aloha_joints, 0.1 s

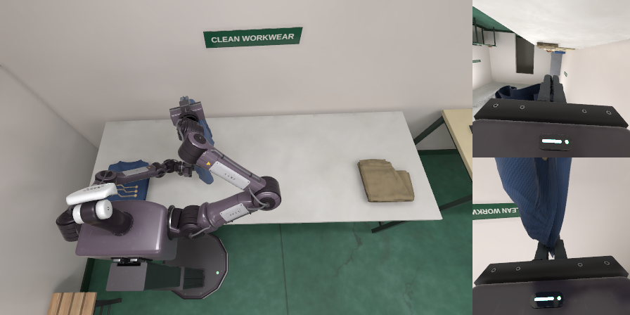R joints 153 66 -92 120 -73 2 138, 490 -202 822, 91 25 -34, -26 97 1, 8. L joints 54 9 -108 54 10 37 59, 486 -176 191, 0 -98 -21, 100 0 0, 4. Torso joints 932. Base. Camera -112 -421 1554, 44 3 -90, -1 -100 -4
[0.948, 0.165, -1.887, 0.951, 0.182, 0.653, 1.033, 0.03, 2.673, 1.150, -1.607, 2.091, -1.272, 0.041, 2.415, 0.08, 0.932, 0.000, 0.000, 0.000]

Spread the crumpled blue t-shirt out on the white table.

[0.948, 0.164, -1.888, 0.950, 0.182, 0.651, 1.033, 0.01, 2.675, 1.151, -1.607, 2.091, -1.275, 0.041, 2.416, 0.05, 0.932, -0.004, -0.021, 0.000]
